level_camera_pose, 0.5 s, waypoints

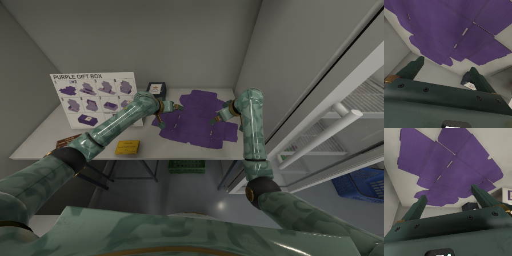R 140 462 431, -28 86 42, -83 -1 -55, 107. L -108 470 490, 33 73 60, -94 31 13, 110. Base. Head 5 52. Camera 1465, 0 78 62, 100 0 0
R535616358472586542417499445107 L473617372533573560406531513110 B500500500 E500500

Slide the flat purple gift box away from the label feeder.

R525630370474587543414499449068 L480631385533573560406531513019 E501500
